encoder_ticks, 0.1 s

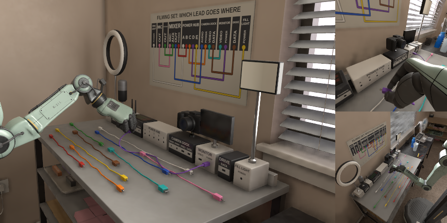R joints -19 1 122 -25 -83 76, 597 103 880, 41 33 -85, 61 -79 -1, 0, tips 20 42 148, 22 69 150, 8 54 76, -14 52 67. Torso joints 604. Base. Camera 209 -1006 1217, 44 87 -22, 89 -45 3
1833,2062,3434,1760,1104,2912,0,20,42,148,22,69,150,8,54,76,-14,52,67,604,0,0,2048

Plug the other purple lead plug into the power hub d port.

1820,2077,3410,1683,1063,2997,0,21,55,144,24,57,146,8,54,76,-14,51,68,604,0,0,2048
